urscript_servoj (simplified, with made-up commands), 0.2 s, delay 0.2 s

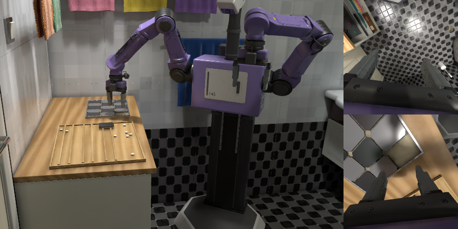R joints 152 0 -67 128 51 -53 -83, 226 -534 73, 0 -1 -100, -9 100 -1, 63. L joints 152 28 49 84 0 -117 77, 485 172 318, 0 0 -100, 0 100 0, 94. Torso joints 652. Base. Camera 1651 367 597, -87 -36 -33, -39 92 3
right: servoj([2.6486, 0.0074, -1.1681, 2.2375, 0.8904, -0.9290, -1.4435])
right: rq_move(85)
left: servoj([2.6569, 0.4805, 0.8479, 1.4597, 0.0074, -2.0337, 1.3381])
left: rq_move(0)
set_torso([0.652])
set_base([0.000, 0.000, 0.0000])

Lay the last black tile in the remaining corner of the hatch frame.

right: servoj([2.5460, -0.0750, -1.0659, 2.1714, 1.0284, -1.0122, -0.9865])
left: servoj([2.6559, 0.4809, 0.8478, 1.4598, 0.0068, -2.0329, 1.3375])
set_base([0.000, 0.000, 0.0001])
